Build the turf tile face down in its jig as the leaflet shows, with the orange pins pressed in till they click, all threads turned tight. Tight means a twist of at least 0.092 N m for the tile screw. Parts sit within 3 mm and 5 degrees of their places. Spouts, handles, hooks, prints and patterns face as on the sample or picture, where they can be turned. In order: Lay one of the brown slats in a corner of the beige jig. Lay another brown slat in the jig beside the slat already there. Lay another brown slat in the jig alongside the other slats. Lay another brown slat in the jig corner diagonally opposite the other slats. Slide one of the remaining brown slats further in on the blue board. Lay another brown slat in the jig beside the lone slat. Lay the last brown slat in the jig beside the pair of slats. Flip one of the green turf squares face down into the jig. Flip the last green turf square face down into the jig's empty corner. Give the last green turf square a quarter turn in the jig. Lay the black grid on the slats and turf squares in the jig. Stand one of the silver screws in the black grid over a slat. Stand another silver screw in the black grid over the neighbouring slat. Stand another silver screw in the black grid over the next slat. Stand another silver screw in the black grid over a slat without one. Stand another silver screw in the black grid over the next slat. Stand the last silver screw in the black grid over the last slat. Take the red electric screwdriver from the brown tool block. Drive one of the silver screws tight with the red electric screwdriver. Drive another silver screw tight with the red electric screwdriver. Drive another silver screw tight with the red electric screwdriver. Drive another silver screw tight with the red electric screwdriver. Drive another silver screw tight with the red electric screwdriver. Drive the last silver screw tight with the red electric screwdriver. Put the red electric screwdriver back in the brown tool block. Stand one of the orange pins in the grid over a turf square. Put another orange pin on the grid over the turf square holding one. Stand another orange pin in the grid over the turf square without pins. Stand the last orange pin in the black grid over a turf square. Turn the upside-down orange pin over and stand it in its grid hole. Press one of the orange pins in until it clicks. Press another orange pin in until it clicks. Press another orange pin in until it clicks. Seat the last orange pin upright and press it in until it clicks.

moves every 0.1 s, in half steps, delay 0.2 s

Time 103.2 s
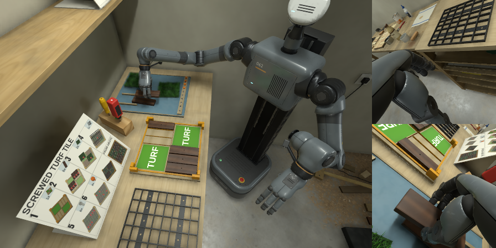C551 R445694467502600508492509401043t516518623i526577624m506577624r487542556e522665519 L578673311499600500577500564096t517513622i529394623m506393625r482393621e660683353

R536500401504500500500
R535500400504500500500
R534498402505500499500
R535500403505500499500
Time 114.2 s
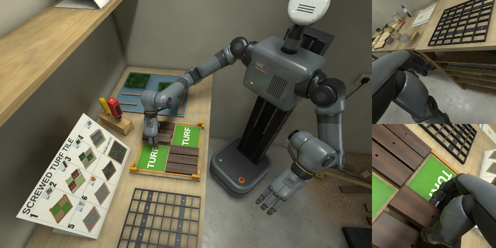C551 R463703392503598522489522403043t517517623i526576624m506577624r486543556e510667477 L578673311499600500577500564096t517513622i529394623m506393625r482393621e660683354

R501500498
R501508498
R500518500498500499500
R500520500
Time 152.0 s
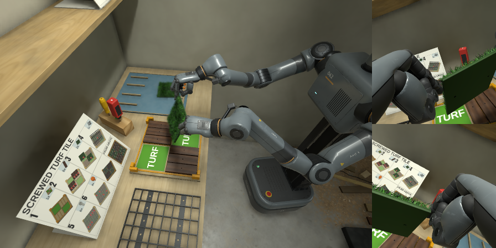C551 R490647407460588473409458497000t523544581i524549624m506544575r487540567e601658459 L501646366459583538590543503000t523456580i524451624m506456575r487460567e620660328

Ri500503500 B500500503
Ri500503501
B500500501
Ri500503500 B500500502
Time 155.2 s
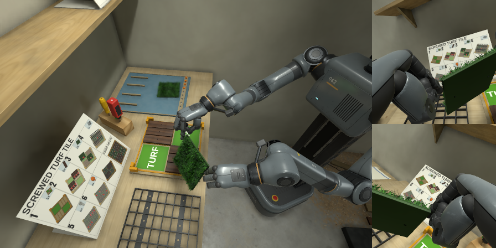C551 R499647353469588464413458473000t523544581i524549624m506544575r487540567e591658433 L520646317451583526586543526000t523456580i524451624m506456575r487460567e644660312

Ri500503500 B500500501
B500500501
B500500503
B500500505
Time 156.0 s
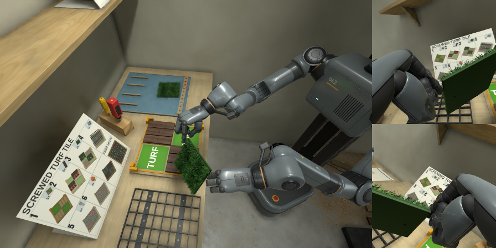C551 R500647349470588463414458471000t523544581i524549624m506544575r487540567e591658431 L522646313450583524586543528000t523456580i524451624m506456575r487460567e646660311

B500500513
B500500514
Ri500503500 B500500515
Ri500503501 B500500516
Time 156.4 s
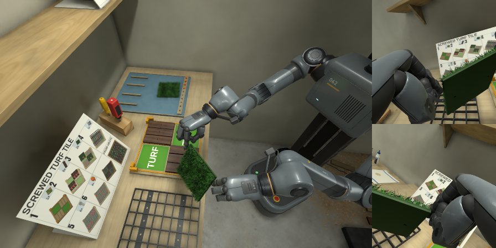C551 R502647342471588462415458468000t523544581i524549624m506544575r487540567e590658427 L526646307450583523585543532000t523456580i524451624m506456575r487460567e650660309

B500500517
Ri500503500 B500500517
Ri500501499 B500500517
Ri500500499 B500500517
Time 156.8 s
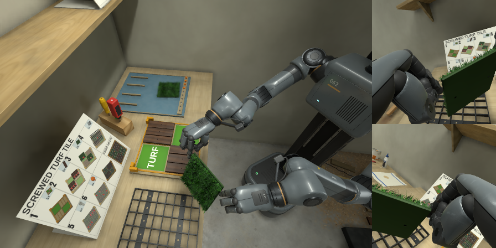C551 R506647332473588461417458464000t523544581i524551625m506544575r487540567e590658422 L531646299448583520583543536000t523456580i524451624m506456575r487460567e655660307

B500500518
Ri500502500 Li501493501 B500500518
B500500517
B500500515
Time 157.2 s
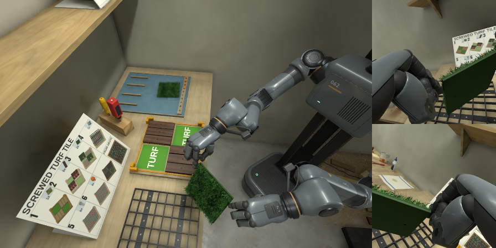C551 R510647323475588459419458459000t523544581i524549624m506544575r487540567e589658417 L537646290447583517581543540000t523456580i524451624m506456575r487460567e660660305

B500500515
Ri500503500 B500500514
B500500513
B500500511
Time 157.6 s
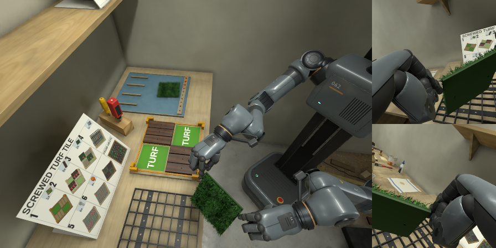C551 R515647314477588458421458455000t523544581i524549624m506544575r487540567e589658411 L543646283447583515579543544000t523456580i524451624m506456575r487460567e665660304

B500500510
B500500508
B500500507
B500500505
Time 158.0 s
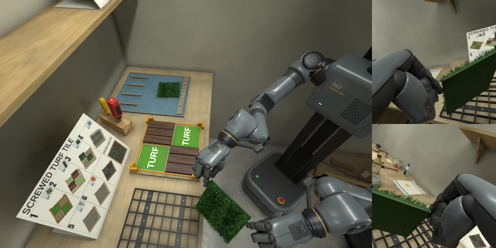C551 R518647308478588457422458453000t523544581i524549624m506544575r487540567e589658408 L547646278446583513578543546000t523456580i524451624m506456575r487460567e669660303

hold
B500500502
B500500509
Ri500503500 B500500520
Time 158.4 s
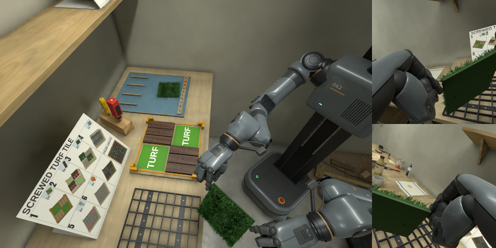C551 R520647306479588457423458452000t523544581i524549624m506544575r487540567e589658406 L549646276446583512577543547000t523456580i524451624m506456575r487460567e671660302

Li501493502 B500500525
R510498490i500503501 L502498501 B500500517
R508498493 L500498504
Ri500503500 Li501494501 B502500496
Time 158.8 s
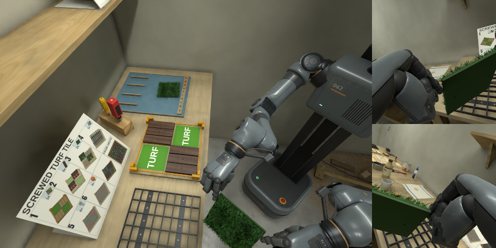C551 R525647297481588456426458448000t523544581i524549624m506544575r487540567e589658401 L557646268446583509574543552000t523456580i524451624m506456575r487460567e676660301

Ri500501499 B503500492
Ri500500499 B504500490
L495500504 B505500490
Ri500502500 B506500490
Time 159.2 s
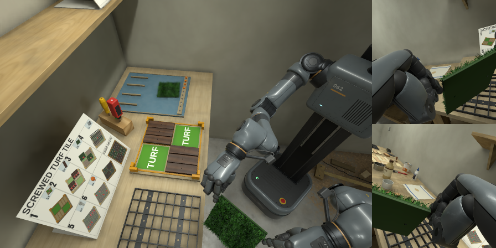C551 R525647297481588456426458448000t523544581i524550625m506544575r487540567e589658400 L556646269445583509574543551000t523456580i524451624m506456575r487460567e676660301

B507500489
B508500487
R504500498 B509500485
Ri500503500 B510500484
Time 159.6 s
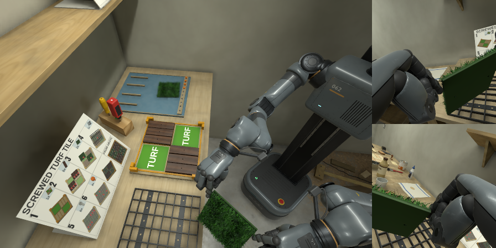C551 R519647301480588457424458451000t523544581i524549624m506544575r487540567e587658402 L549646272446583511576543549000t523456580i524451624m506456575r487460567e671660300

B510500484
B510500484
B511500483
B511500483
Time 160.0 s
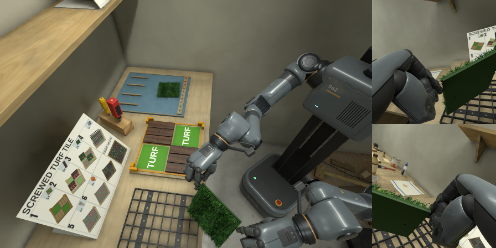C551 R510648307478588458422458454000t523544581i524549624m506544575r487540567e583658404 L539646276447583514578543545000t523456580i524451624m506456575r487460567e662660299

B510500483
B510500483
B510500484
B509500485
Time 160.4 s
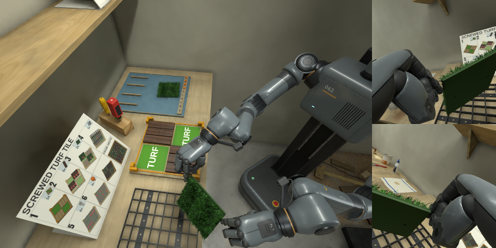C551 R501648313476588459419458458000t523544581i524549624m506544575r487540567e580658407 L528646281447583517581543541000t523456580i524451624m506456575r487460567e653660297

B508500487
Ri500503500 B508500488
Ri500503501 B507500489
B506500491
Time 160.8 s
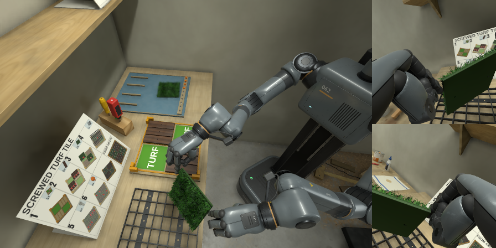C551 R494648320474588460418458462000t523544581i524549624m506544575r487540567e576658410 L520646286448583519582543537000t523456580i524451624m506456575r487460567e645660297

Ri500503500 Li501493501 B505500493
Ri500501499 B503500495
Ri500500499 B502500496
hold
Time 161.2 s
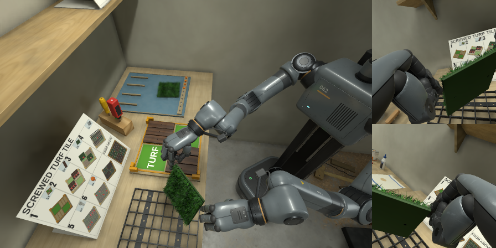C551 R490648323473588461417458464000t523544581i524550625m506544575r487540567e574658412 L515646289449583520583543535000t523456580i524451624m506456575r487460567e639660297

Ri500502500 B501500499
B502500497
B504500494
Ri500503500 B505500491
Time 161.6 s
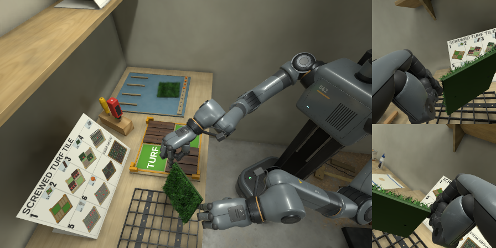C551 R489647324472588461416458465000t523544581i524549624m506544575r487540567e574658412 L514646290449583521584543535000t523456580i524451624m506456575r487460567e638660297

B507500488
B508500486
B509500485
B510500485
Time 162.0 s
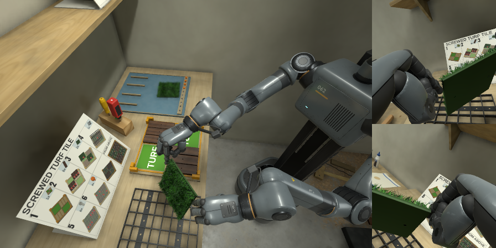C551 R485647328471588462415458467000t523544581i524549624m506544575r487540567e572658414 L508646294449583522584543532000t523456580i524451624m506456575r487460567e634660297

B510500484
B510500483
B510500483
B510500485
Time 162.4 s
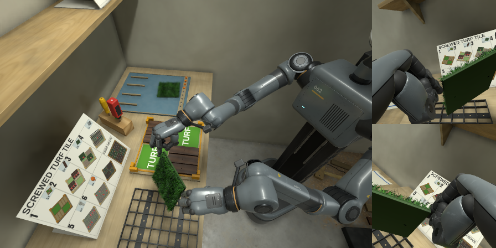C551 R478648336470588463414458471000t523544581i524549624m506544575r487540567e569658417 L500646300450583525586543528000t523456580i524451624m506456575r487460567e625660297

Ri500503500 B509500486
Ri500503501 B507500488
B506500490
Ri500503500 B505500493
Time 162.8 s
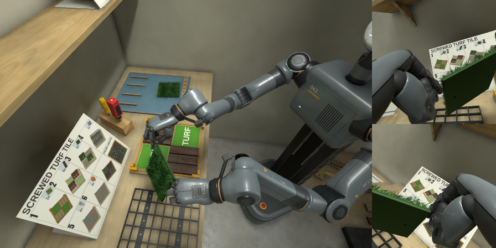C551 R471648343468588465413458475000t523544581i524549624m506544575r487540567e566658420 L491646306452583527587543524000t523456580i524451624m506456575r487460567e617660298

Ri500501499 B504500495
Ri500500499 B502500497
hold
Ri500502500 B501500498
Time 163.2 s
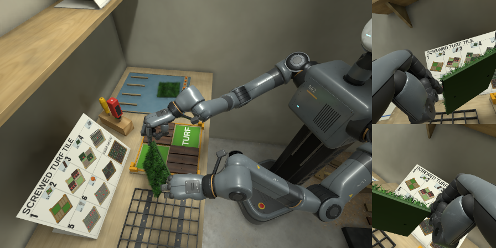C551 R468648347467588465412458477000t523544581i524549624m506544575r487540567e565658422 L488646310452583528588543522000t523456580i524451624m506456575r487460567e612660298

B503500495
Ri500503500 B505500491
B507500489
B508500487
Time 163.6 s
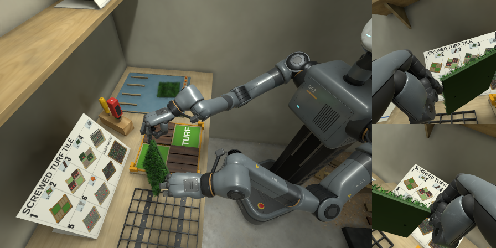C551 R468647348467588466412458478000t523544581i524549624m506544575r487540567e564658422 L487646311452583528588543521000t523456580i524451624m506456575r487460567e611660298

B509500485
B510500484
B510500484
B510500484
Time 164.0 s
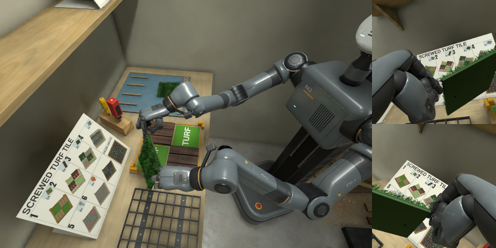C551 R463648354466588467411458481000t523544581i524549624m506544575r487540567e562658425 L480646316453583530588543518000t523456580i524451624m506456575r487460567e604660300

B510500483
B510500484
Ri500503500 B509500486
Ri500503501 B508500488
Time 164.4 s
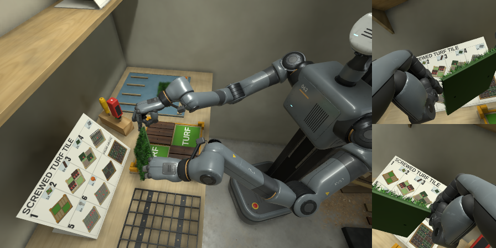C551 R456648364464588469410458486000t523544581i524549624m506544575r487540567e560658429 L472646325455583532589543514000t523456580i524451624m506456575r487460567e595660301

B507500489
Ri500503500 B505500491
Ri500501499 B503500494
Ri500500499 B502500497
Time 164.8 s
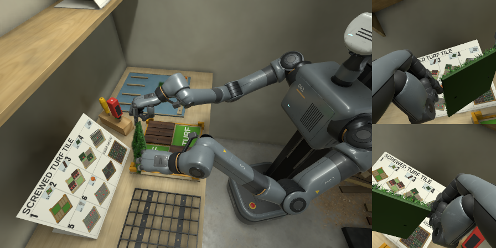C551 R452648371463588470410458489000t523544581i524551625m506544575r487540567e558658432 L466646331456583534590543510000t523456580i524451624m506456575r487460567e588660303

hold
Ri500502500 B502500498
B503500496
Ri500503500 B505500493
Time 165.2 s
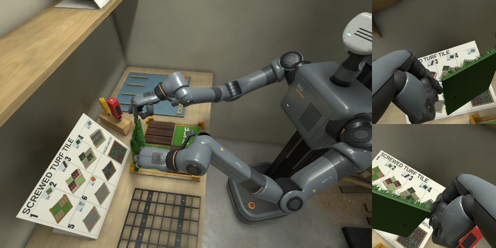C551 R451647373462588470410458490000t523544581i524549624m506544575r487540567e557658433 L465646333457583534590543509000t523456580i524451624m506456575r487460567e586660304

B506500490
B507500487
B508500485
B509500484
